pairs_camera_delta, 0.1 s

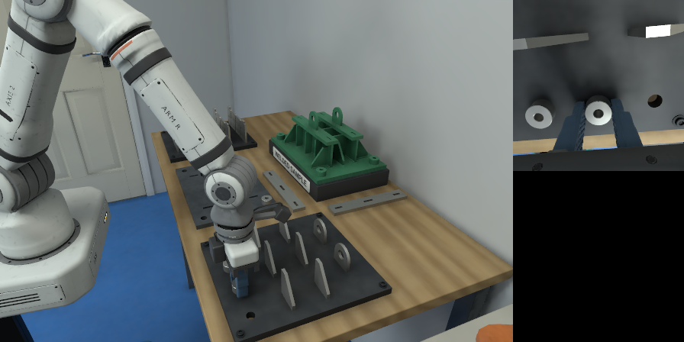R -33 213 678, 3 88 48, 35 44 -83, 27. Base. Camera 527, -3 -88 -48

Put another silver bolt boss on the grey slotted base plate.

position x=+0 y=-6 z=-3 rotation rx=+0.0 ry=+0.1 rz=-0.1 grip=-27
